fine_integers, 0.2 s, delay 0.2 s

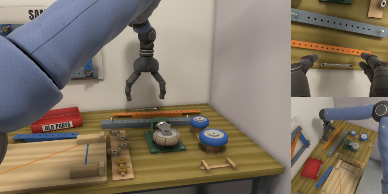R 725 -731 99, 4 3 -100, 14 99 4, 127, tips 0 -76 177, 15 73 178, -15 73 178. Base. Camera -316 -415 434, 91 -28 -30, -30 -95 -2
72474,-73055,9860,2189,30927,584,12684,0,-7615,17656,1517,7320,17807,-1517,7320,17807,0,0,0

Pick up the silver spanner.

75167,-73660,8402,2146,30343,1157,11423,0,-7404,17671,1517,6550,17789,-1517,6550,17789,1,-4,0
